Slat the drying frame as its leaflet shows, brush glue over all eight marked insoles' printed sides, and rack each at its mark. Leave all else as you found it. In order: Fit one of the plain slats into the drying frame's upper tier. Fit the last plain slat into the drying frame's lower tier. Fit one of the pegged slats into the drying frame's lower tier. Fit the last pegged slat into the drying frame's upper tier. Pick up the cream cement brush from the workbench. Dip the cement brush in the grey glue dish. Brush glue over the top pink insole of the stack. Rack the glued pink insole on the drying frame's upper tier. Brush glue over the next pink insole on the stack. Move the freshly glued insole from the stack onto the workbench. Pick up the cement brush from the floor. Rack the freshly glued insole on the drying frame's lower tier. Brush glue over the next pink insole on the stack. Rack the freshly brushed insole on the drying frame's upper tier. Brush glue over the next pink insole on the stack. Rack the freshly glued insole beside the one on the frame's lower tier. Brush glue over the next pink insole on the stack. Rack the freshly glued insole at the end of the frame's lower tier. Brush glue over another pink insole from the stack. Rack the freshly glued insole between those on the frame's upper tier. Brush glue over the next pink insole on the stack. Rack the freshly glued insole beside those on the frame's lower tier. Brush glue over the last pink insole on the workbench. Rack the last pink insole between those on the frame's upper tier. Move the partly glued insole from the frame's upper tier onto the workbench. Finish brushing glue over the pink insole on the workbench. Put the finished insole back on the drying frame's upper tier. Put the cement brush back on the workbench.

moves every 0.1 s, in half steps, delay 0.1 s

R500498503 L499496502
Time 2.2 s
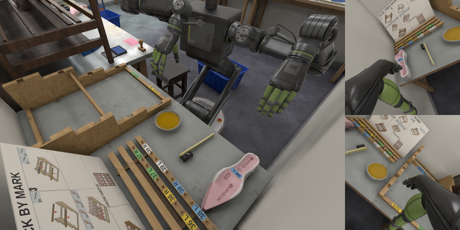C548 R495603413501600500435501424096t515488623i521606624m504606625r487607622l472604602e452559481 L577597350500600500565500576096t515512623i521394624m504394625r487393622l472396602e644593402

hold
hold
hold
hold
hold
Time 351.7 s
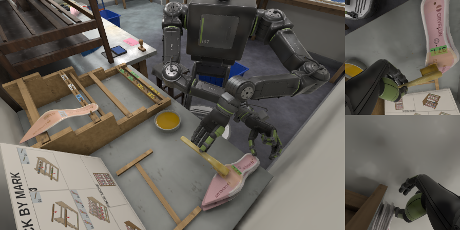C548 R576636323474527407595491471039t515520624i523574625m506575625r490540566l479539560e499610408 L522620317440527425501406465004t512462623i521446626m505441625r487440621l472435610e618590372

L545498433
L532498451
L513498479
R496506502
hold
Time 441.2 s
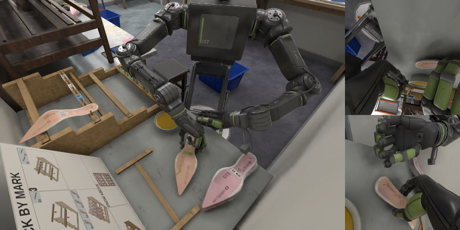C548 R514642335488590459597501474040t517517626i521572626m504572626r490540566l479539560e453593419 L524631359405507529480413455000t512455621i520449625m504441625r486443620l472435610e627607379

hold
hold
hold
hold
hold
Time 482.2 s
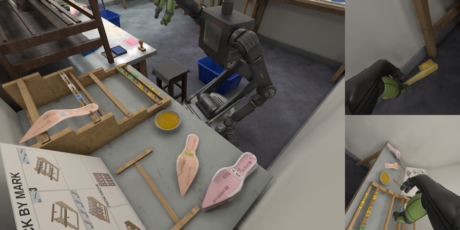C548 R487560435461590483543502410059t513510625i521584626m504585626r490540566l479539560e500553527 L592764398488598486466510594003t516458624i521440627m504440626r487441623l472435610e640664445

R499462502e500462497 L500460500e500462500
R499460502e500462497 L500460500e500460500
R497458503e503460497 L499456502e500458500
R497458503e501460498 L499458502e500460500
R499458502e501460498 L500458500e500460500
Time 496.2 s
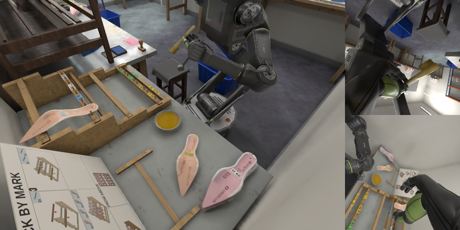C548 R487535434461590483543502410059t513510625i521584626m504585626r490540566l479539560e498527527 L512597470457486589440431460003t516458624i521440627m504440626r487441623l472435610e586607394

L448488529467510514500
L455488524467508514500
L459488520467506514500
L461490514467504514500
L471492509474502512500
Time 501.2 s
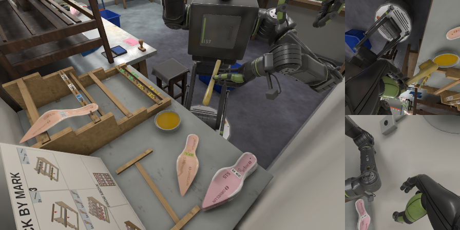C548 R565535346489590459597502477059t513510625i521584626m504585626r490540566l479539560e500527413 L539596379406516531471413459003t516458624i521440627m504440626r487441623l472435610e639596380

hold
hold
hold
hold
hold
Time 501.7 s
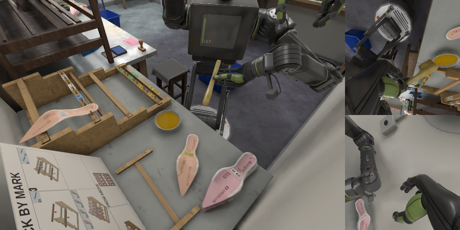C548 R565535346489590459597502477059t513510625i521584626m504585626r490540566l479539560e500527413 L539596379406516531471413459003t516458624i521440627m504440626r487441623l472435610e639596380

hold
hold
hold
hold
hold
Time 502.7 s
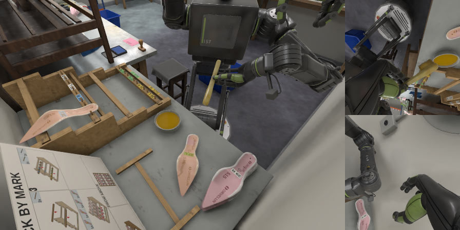C548 R565535346489590459597502477059t513510625i521584626m504585626r490540566l479539560e500527413 L539596379406516531471413459003t516458624i521440627m504440626r487441623l472435610e639596380

hold
hold
hold
hold
R483510498t502497500i502502500m502502500e482502500 L492512501498498499500
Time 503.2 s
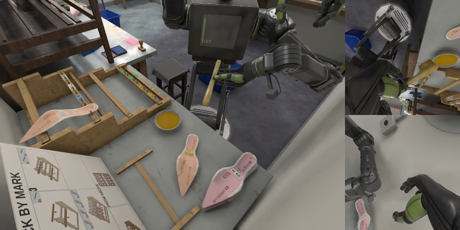C548 R565535346489590459597502477059t513510625i521584626m504585626r490540566l479539560e500527413 L539596379406516531471413459003t516458624i521440627m504440626r487441623l472435610e639596380

R464526490e462506498 L483528496496496499500
R442544481e441520494 L470546492496494499500
R426558475e431536490 L461560487494492498500
R420566470e430544489 L461564487493492496500
R422566471e436546492 L467558490494492498500
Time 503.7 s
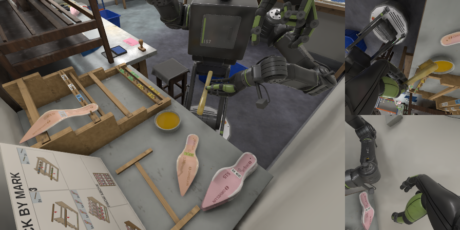C548 R550548340489590459597502477064t515507625i523586626m506586626r490540566l479539560e484533412 L531609376405520525472412462003t516458624i521440627m504440626r487441623l472435610e635602380

R425568474e439546494 L478542492496494499500
R425572477e441556494 L486526495496496499500
R429574481 L493510499
R434582482
R441588488
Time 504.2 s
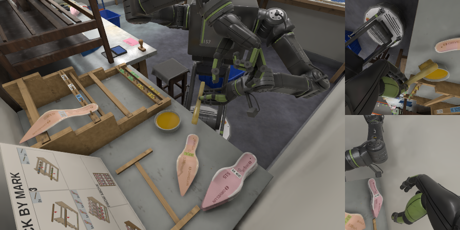C548 R530569333489590459597502477064t515507625i523586626m506586626r490540566l479539560e468548411 L527616374405521521472411463003t516458624i521440627m504440626r487441623l472435610e634604381

R450592493501500498500
R457596500e457550513
R466600505
R475602510
R481602515
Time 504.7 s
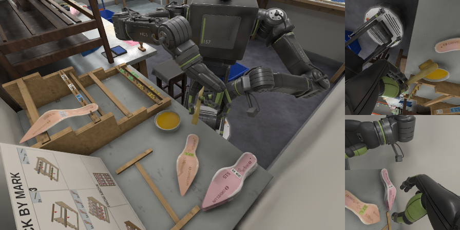C548 R520597333489591460597501477064t515507625i523586626m506586626r490540566l479539560e456563414 L527616374405521521472411463003t516458624i521440627m504440626r487441623l472435610e634604381

R484604518
R486604517502500501500e478544516
R488600516
R490590518
R491566513
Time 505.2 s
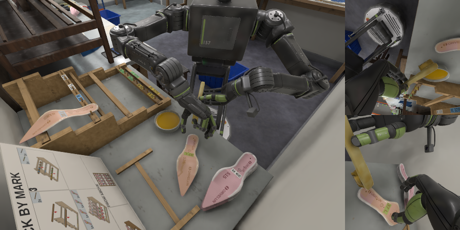C548 R516625338489591460597502477064t515507625i523586626m506586626r490540566l479539560e451576418 L527616374405521521472411463003t516458624i521440627m504440626r487441623l472435610e634605380

R495540509
R499518504
hold
L500498503
R500498503
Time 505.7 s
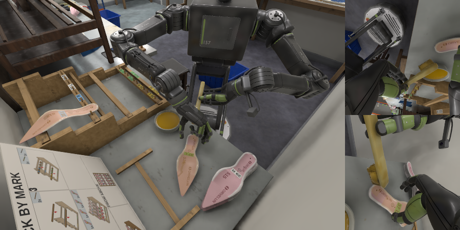C548 R515631338489591460597502477064t515507625i523586626m506586626r490540566l479539560e450579419 L527616374405521521472411463003t516458624i521440627m504440626r487441623l472435610e633605380

hold
hold
L502498501
R502498501
hold
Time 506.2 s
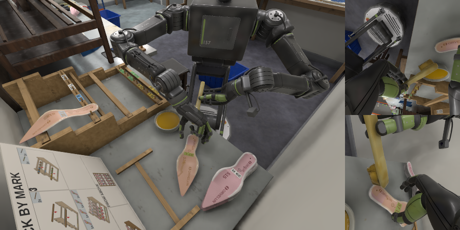C548 R515631338489591460597502477064t515507625i523586626m506586626r490540566l479539560e450579419 L527616374405521521472411463003t516458624i521440627m504440626r487441623l472435610e634605381

hold
hold
hold
hold
hold
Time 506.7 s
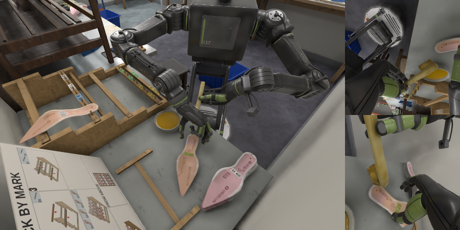C548 R515631338489591460597502477064t515507625i523586626m506586626r490540566l479539560e450579419 L527616374405521521472411463003t516458624i521440627m504440626r487441623l472435610e634605381

hold
R498514496500502500500
R494532489502502501500
R492542485502502501500
R493540486502502501500
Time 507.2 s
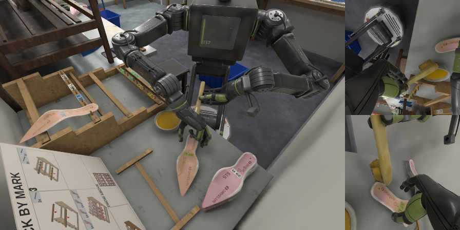C548 R514637336488591461597503476064t515507625i523586626m506586626r490540566l479539560e452582418 L527616374405521521472411463003t516458624i521440627m504440626r487441623l472435610e634605381

R495532490
R497522492
hold
R500500500
hold
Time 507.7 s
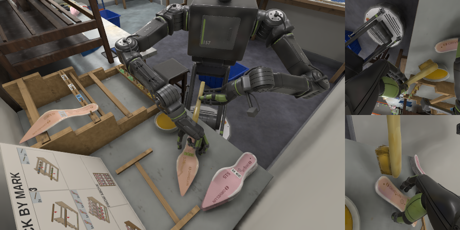C548 R513643334487592462597503476064t515507625i523586626m506586626r490540566l479539560e453586417 L527616374405521521472411463003t516458624i521440627m504440626r487441623l472435610e634605381

hold
Rt501507500i498493500m498493500
Rt502515500i498488500m498490500
Rm498490500
Ri499491500m500490500
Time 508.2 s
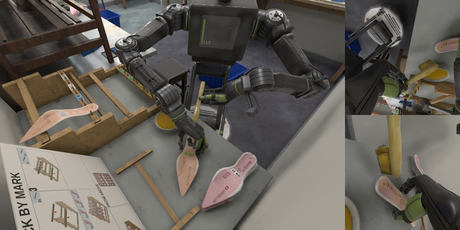C548 R513643334487592462597503476044t516518625i521576626m504578626r490540566l479539560e453586417 L527616374405521521472411463003t516458624i521440627m504440626r487441623l472435610e634605381

Rt501505499i500493499
Rt501508499i499491499m501490499
Rt501512498
Rt501515497
Rt501518497i500494499
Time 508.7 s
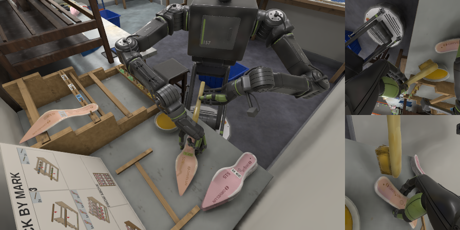C548 R513643334487592462597503476041t517517625i521573626m504573627r490540566l479539560e453586417 L527616374405521521472411463003t516458624i521440627m504440626r487441623l472435610e634605381

Rt500521497m500493498
hold
hold
hold
hold
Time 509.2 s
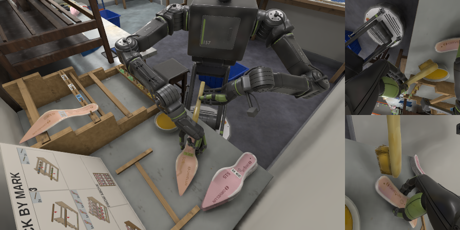C548 R513643334487592462597503476040t517519625i521574626m504575627r490540566l479539560e453586417 L527616374405521521472411463003t516458624i521440627m504440626r487441623l472435610e634605381

hold
hold
hold
hold
hold
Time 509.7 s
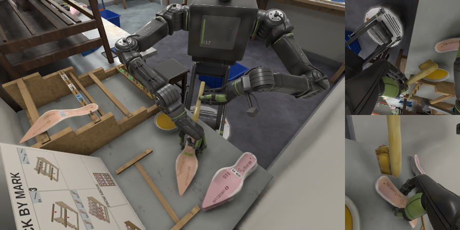C548 R513643334487592462597503476040t517519625i521574626m504575627r490540566l479539560e453586417 L527616374405521521472411463003t516458624i521440627m504440626r487441623l472435610e634605381

L494508479503502503500
L487520454506504502500
L477532432507504504500
L472536420508504507500
L477528429
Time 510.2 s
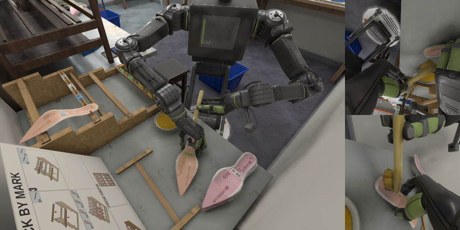C548 R513643334487592462597503476040t517520625i521574626m504575627r490540566l479539560e453586417 L523623360405517526474413459003t516458624i521440627m504440626r487441623l472435610e625606379

L484516449502500501500
L495516482
L505522512
L512520535t498499499r501503498
L515510547t499498498m500504498r501505497
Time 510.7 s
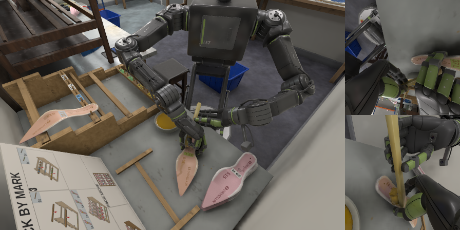C548 R513643334487592462597503476040t517520625i521575626m504575627r490540566l479539560e453585417 L522628357405516526474413459004t514460625i521443627m504440626r487439623l472435610e623608379

L516502554t499497496m500506497r501506497
L515494550i499506498m500505497
L502480507t501490495
L489470458t501485495i500506498m500501499
L480478438
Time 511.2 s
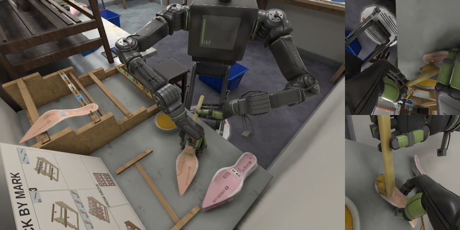C548 R513643334487592462597503476040t517520625i521575626m504575627r490540566l479539560e453586417 L524625361405516526474413458003t514463623i521445626m504444624r488444621l472435610e626608380

L481494443
L491510476m500498502
L502518510m501497503
L511518536
L516510549r501505498
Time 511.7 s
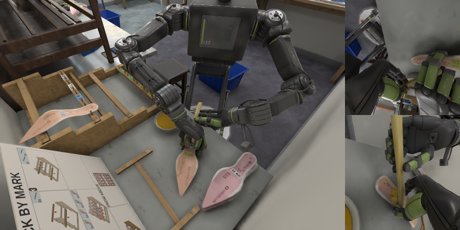C548 R513643334487592462597503476040t517520625i521575626m504575627r490540566l479539560e453585417 L522628357405516526474413459004t514461623i522444626m504440627r488441622l472435610e622608379

L518504555m500501499
L518500553r501506497
L511498533
hold
hold
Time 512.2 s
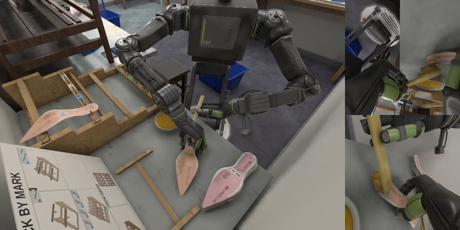C548 R513643334487592462597503476040t517520625i521575626m504575627r490540566l479539560e453586417 L525629367405516526474413459004t514461623i522444626m504441626r488442621l472435610e630611382

hold
hold
hold
hold
L500498503
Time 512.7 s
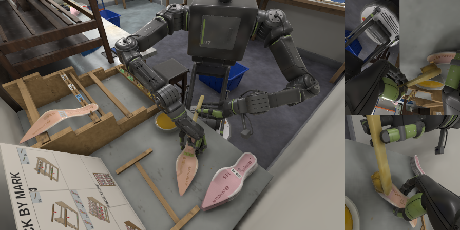C548 R513643334487592462597503476040t517520625i521575626m504575627r490540566l479539560e453586417 L525629367405516526474413459004t514461623i522444626m504441626r488442621l472435610e629611382

hold
hold
hold
hold
hold
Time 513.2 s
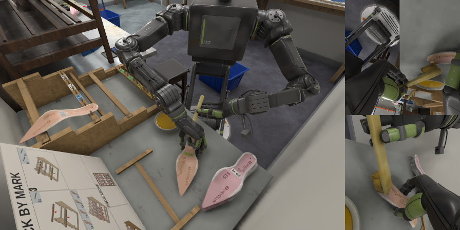C548 R513643334487592462597503476040t517520625i521575626m504575627r490540566l479539560e453586417 L525629367405516526474413459004t514461623i522444626m504441626r488442621l472435610e629611382

hold
hold
hold
hold
hold
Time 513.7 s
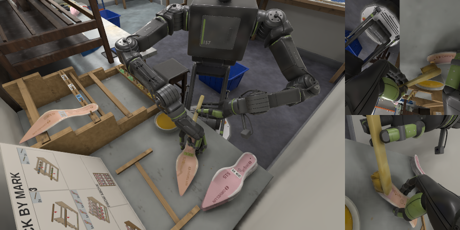C548 R513643334487592462597503476040t517520625i521575626m504575627r490540566l479539560e453586417 L525629367405516526474413459004t514461623i522444626m504441626r488442621l472435610e630611382

hold
hold
hold
hold
hold
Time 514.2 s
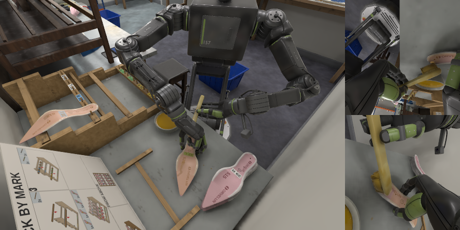C548 R513643334487592462597503476040t517520625i521575626m504575627r490540566l479539560e453586417 L525629367405516526474413459004t514461623i522444626m504441626r488442621l472435610e630611382

hold
hold
hold
hold
hold
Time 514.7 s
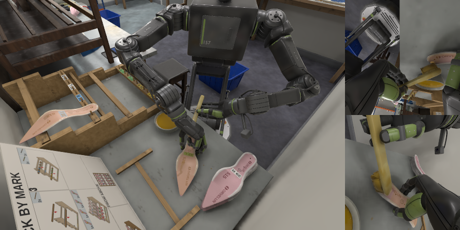C548 R513643334487592462597503476040t517520625i521575626m504575627r490540566l479539560e453586417 L525629367405516526474413459004t514461623i522444626m504441626r488442621l472435610e629611382

hold
L499478480
L497462455
L489472440
L482494442
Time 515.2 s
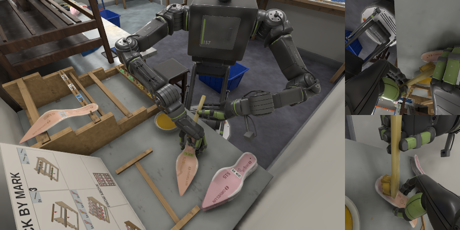C548 R513643334487592462597503476040t517520625i521575626m504575627r490540566l479539560e453586417 L524624359405516526474413458004t514461623i522443627m504441626r488444620l472435610e625607379

L490512472
L502520510
L512516537
L516508549
L518504553
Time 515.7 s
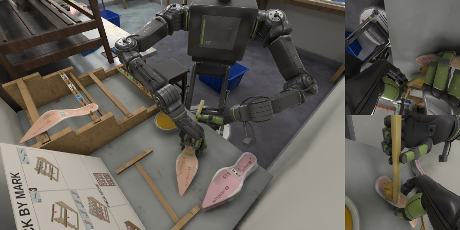C548 R513643334487592462597503476040t517520625i521575626m504575627r490540566l479539560e453585417 L524627361405516526474413459004t514461623i522444626m504441626r488443620l472435610e626609380

L515498547
L502482507
L487470460
L479478439
L481494443
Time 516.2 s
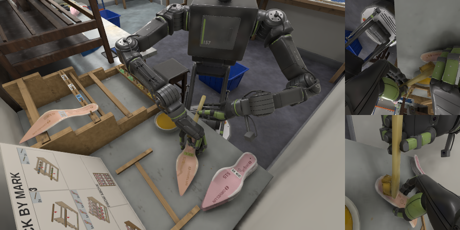C548 R513643334487592462597503476040t517520625i521575626m504575627r490540566l479539560e453586417 L524624358405516526474413458004t514461623i522443627m504441626r488444620l472435610e624607379

L491510476
L504518511
L512518537
L516510549
L518504553
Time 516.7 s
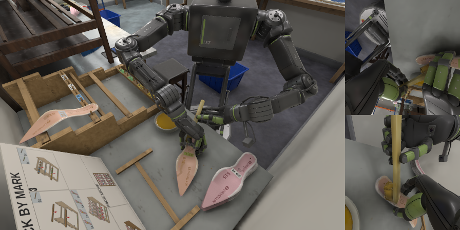C548 R513643334487592462597503476040t517520625i521575626m504575627r490540566l479539560e453585417 L524628361405516526474413459004t514461623i522444626m504441626r488443621l472435610e627609380

L515496547
L500482506
L487470460
L480476438
L481494443
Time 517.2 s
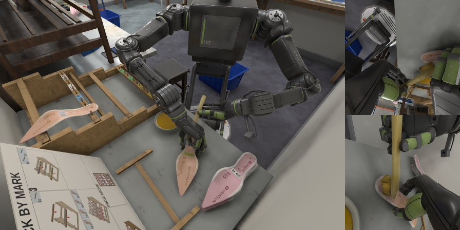C548 R513643334487592462597503476040t517520625i521575626m504575627r490540566l479539560e453586417 L524624358405516526474413458004t514461623i522443627m504441626r488444620l472435610e625606379

L491510476
L504520511
L514518542
L516506551
L507486517
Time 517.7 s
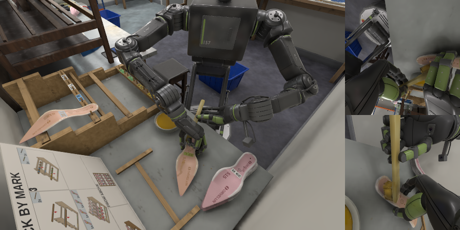C548 R513643334487592462597503476040t517520625i521575626m504575627r490540566l479539560e453585417 L525627362405516526474413459004t514461623i522443627m504441626r488443620l472435610e627609380

L493472475
L486476458
L488494465
L495510490
L502520515
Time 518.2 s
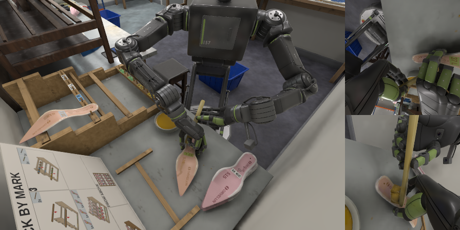C548 R513643334487592462597503476040t517520625i521575626m504575627r490540566l479539560e453585417 L522625355405516526474413458004t514461623i522443627m504441626r488444620l472435610e622606378

L511518536
L516510549
L519504554
L519496554
L515476537
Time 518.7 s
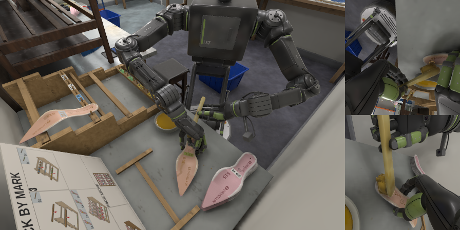C548 R513643334487592462597503476040t517520625i521575626m504575627r490540566l479539560e453586417 L526628367405516526474413459004t514461623i522443627m504441626r488443621l472435610e631610382

L510456522
L515450526
L519456536
L515472529
hold
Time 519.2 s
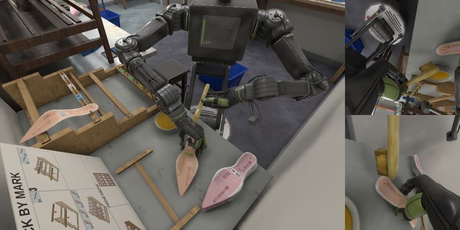C548 R513643334487592462597503476040t517520625i521575626m504575627r490540566l479539560e453586417 L530617374405516525474413458004t514461623i522443627m504441626r488444620l472435610e636607382

hold
hold
hold
hold
hold
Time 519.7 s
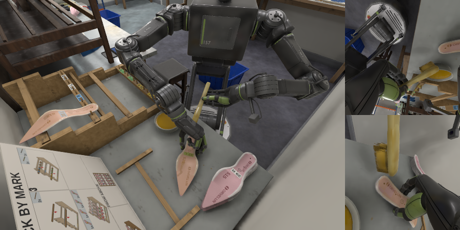C548 R513643334487592462597503476040t517520625i521575626m504575627r490540566l479539560e453586417 L530617374405516526474413458004t514461623i522443627m504441626r488444620l472435610e636607382

hold
hold
L493508481500496500500
L486516458501492498500
L477524438501488498500
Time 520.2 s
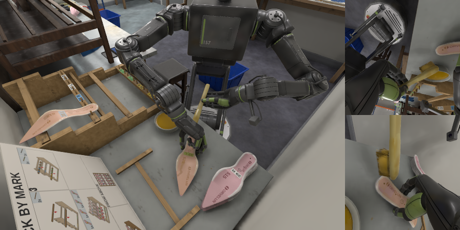C548 R513643334487592462597503476040t517520625i521575626m504575627r490540566l479539560e453586417 L529619369404516523475413457004t514461623i522443627m504441626r488444620l472435610e634607382

L472528425501486498500
L476520434501490498500
L484512451
L493516483
L504522514
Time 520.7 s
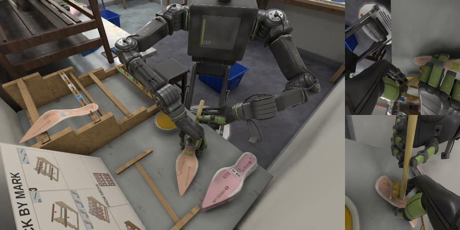C548 R513643334487592462597503476040t517520625i521575626m504575627r490540566l479539560e453585417 L523626355403517517477414455004t514461623i522443627m504441626r488443620l472435610e625607379

L513518540
L518510555500498500500
L518504558
L516498551
L505494518
